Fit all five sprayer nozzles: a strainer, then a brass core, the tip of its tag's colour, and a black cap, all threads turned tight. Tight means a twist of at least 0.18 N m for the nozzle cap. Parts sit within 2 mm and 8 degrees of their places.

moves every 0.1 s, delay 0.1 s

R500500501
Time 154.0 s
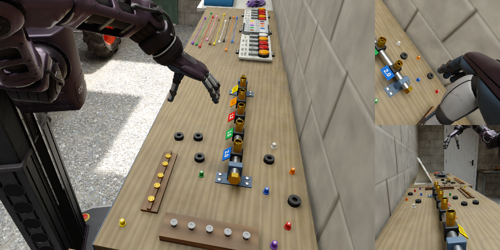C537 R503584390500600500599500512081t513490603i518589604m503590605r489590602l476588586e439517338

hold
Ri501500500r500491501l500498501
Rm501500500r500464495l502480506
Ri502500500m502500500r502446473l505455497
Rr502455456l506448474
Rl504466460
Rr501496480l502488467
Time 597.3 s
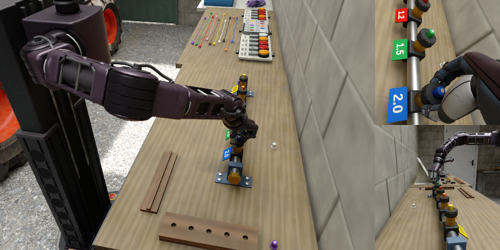C537 R539636413500600499575501566028t512519605i520559605m505559605r492534554l482533549e475564361

R498499502501532500500r500500498l501500498e499504498
R499499502501533500500i499492499r500500498e498519494
R500499501500536500500r500500498l500500498
R500499501499545500500
R500499502499555500500i499492498r500500498l500500498e517509522
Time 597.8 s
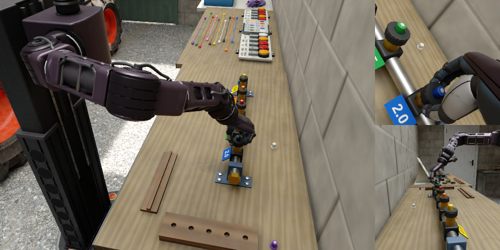C537 R539636413499600500599501516028t512519604i520559606m505559605r492534550l482533546e475564361

R499500502500560499500e522500533
R499500502500561500500e526486547
R499500501500562500500t503513497i499493498r499501498l500501499e526476558
R499500501499562501500e523474566
R499499501499562500500e517481566
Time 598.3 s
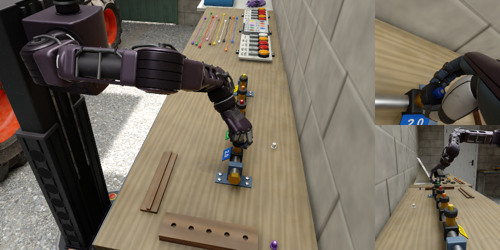C537 R539636413500600501566501425028t512519604i520558605m505559605r492534548l482534544e486562379

R499499501499556500500t502509498i500495499m500496499e512489562
R499499501499533500500t501503500i500499500m500499500
R499498501500506500500t501499500i500502500m500501500r500500501
R498499501500479500500t502497500i499504500m500502499e497488494
R498499500500461500500t502495500i499506500m500505499l500499501e493485477
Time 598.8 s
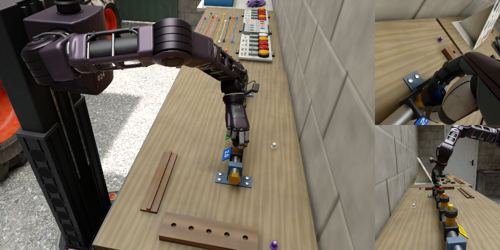C537 R539636413500600500516500401030t510517604i520559605m506560606r491535548l482534544e491556401

R498499501500452501500t502495500i500506500r500500503l500500502e491495460
R499500501501450501500t501497500i500503500l500499503e489507449
R500500501501450500500t501500500e486510449
R499500501501449500500t500501500r500500502l501498503e482516447
R499499501500450499500
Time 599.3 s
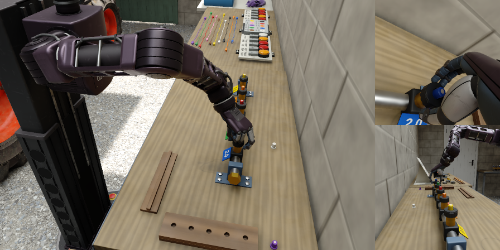C537 R539636413499600500583500445040t513513604i520565605m506565605r491534551l482533547e486555383

R499499501500450499500r500500502l501499502e479513458
R499499501500450500500e480508466
R500500501501454500500t500505500i500495500m500496500r500499503l500501502e483509473
R501499500501470500500
R500499501501487500500t500505500i500495500m500496500
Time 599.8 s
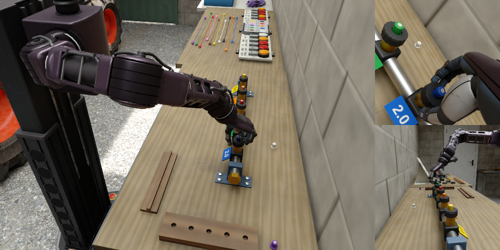C537 R539636413500600500597500524035t513515605i520563605m506563605r492534554l482532549e477560364

R500499501500496500500t500504500i500495500m500496500r500500501
R499500502500503500500t500499500i500495500m500496501
R499500501500523500500i500499500m500496501
R499500501500543500500t500502500i500498500m499500500
R499500500500555500500t500508499i499496499m499498499r500500499l500500499
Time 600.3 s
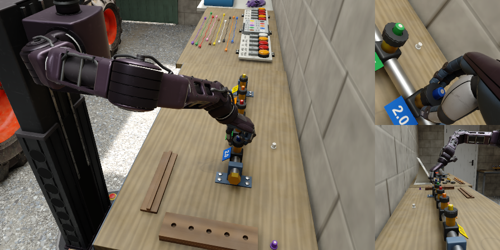C537 R539636413500600500599500512031t513516605i520559606m506560606r492534556l482533550e476561363

R499499501499553500500t501512498i499494499m499495498r500500497l500500498e519508528
R499499501499534499500t502513497i499492498m500494498
Rt504512497l501500498
Rt505513497i499492498m500493497r500500498l501500498
Rm500493498r500500498
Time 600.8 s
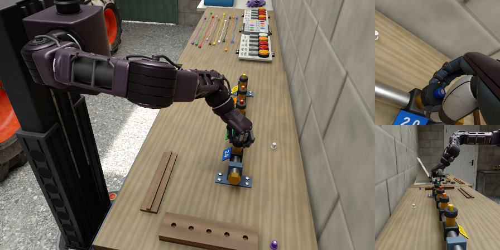C537 R539636413500600500589500454027t510519604i521558605m505560605r492533553l482533548e483565372

Rt506513498r500500498l500500498
R499499501500503500500t506521495i497489497m499490497r500500498l500500498
R499499501500508500500t507527491i497486495m499486495r500500498e504496508
R499499501500514500500i497485496r500500498l500501498e507491515
R499499501499519500500t508527490i497484495m500486495r500501498e509485522
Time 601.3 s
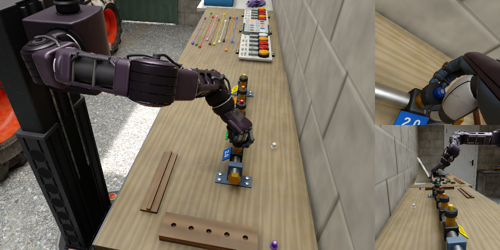C537 R539636413500600500586500449026t510520604i521557605m505559605r492533550l482533545e483565373

R499499501500522500500e510483527
R499499500500523500500l500501499e509485527
R499499500500523500500e508492524
R499499501499522501500t510527491r500501499l500501499e507494524
R498499501499516500500
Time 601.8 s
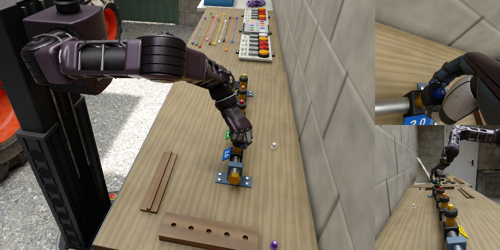C537 R539636413500600500562500421026t508520604i521557605m506559605r492534548l482535544e488558384

R498499500500509500500t512528490
R498499500500503500500
Rt514528490r499501499
hold
R498499500500502500500
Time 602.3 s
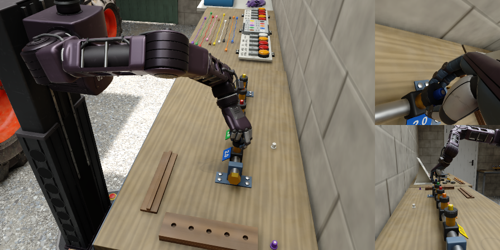C537 R540636413500600500553500415025t508520604i521557605m506559605r492535547l482535543e489558388

R498499500500507500500e502499507
R498499500500512500500t515528490e503497513
R498499501500515500500e503496516
R498499501500515500500
hold
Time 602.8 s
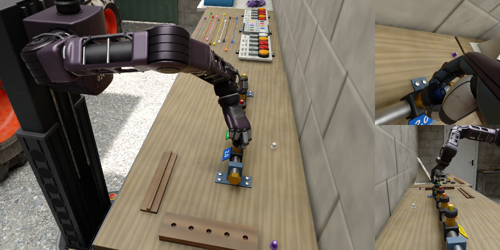C537 R540636413500600500540500408026t509520604i521557605m506559605r491536547l482535543e490557392

hold
R498499500500503500500t516528489
R498499500500507500500e501497508
R498499500500512500500e502497513
R498499501500515500500
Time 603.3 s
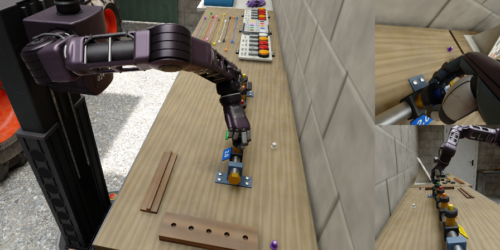C537 R539636413500600500531500405026t510520604i521557605m506559605r491536547l482535543e490557395

R498499500500516500500e502502512
R498499500500511500500i496484494m498485494
hold
hold
Rt511522493i497488496m500489496
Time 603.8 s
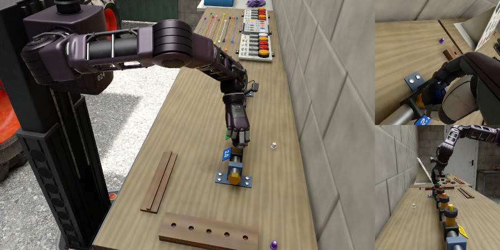C537 R540636413501600500515500401026t510520604i521556605m505559605r491536547l482535543e491556400

Rt505508499i499496499m500496499
Rt500499500i500501500m501501500
Rt501497500i500503500m500503500
Rt501495500i500505500m500505500
Rt503491500i500510500m500509500r500500503l501498502
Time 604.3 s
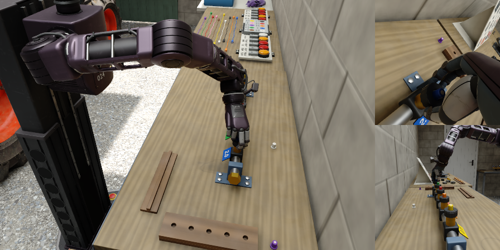C537 R539636413500600500514500401031t509517604i522559605m505561606r491536547l482535543e491556400

Rt503493500i498508500m500505500r500499503l500499502
Rt502497500i498505500r500498506l500498505
Rt501501500r500499503l500499504
Rl500500502
R499497501t501495500i500505500m500505500r500500502l501500501
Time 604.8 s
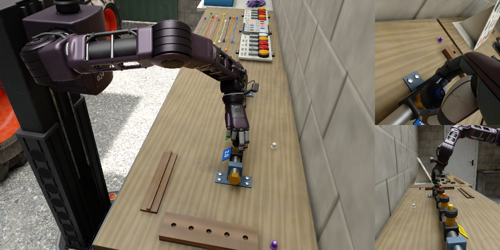C537 R539636413500600500514500401044t512511604i520567605m505567606r491534552l482533548e491557400

R499488501500498500500t500489500i500511500m500511500l501500501
R498478501500494500500e495480497
R493469503500491500500t500493500r500500502l500500501e491466499
R487463504500489500500l500500501e487459497
R479457505500488500500l500500501e482456492
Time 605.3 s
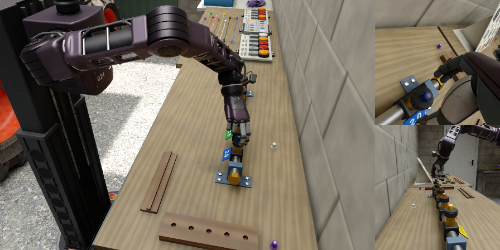C537 R538627413500600500523500403065t512501604i520578605m505578606r491534554l482533549e489550399

R474455505500488501500e479458487
R471456506500488501500e476459488
R472460506500489500500e474459495
R476471506500490500500e477467499
R482482504499492500500
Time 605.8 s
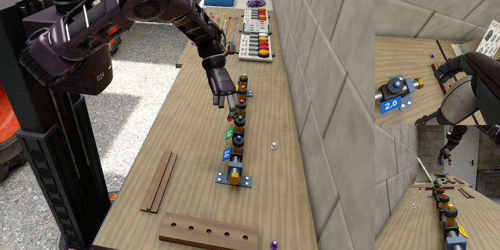C537 R525607416501600500542500409066t512500604i520578605m505578606r491534555l482533550e479528395

R490492503
R497498501500498501500
R500500501
R500500501
hold
